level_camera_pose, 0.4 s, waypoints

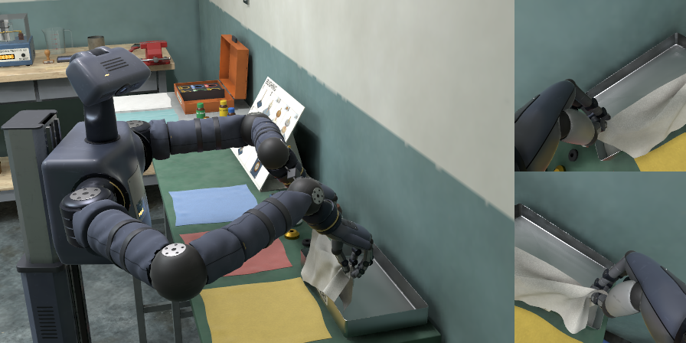R 180 712 1213, 1 100 9, 97 -3 23, 0, tips 15 40 123, 22 54 127, 5 58 127, -12 46 119, -27 49 109. L 137 712 1394, 4 100 -8, -97 2 -23, 0, tips 13 -45 122, 22 -52 126, 4 -53 126, -11 -45 119, -28 -49 110. Base. Camera 843, -1 37 93, 100 2 0
R545678553501600509597497523000t500500500i500500500m500500500r500500500l500500500 L534678599504600492403502477000t500500500i500500500m500500500r500500500l500500500 B500500500

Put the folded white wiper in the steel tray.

R546680553500600509597498522000t507540476i496471486m500483491 L535681599504600492402502478000t508466479i496528485m501513493l501499500 B500500501
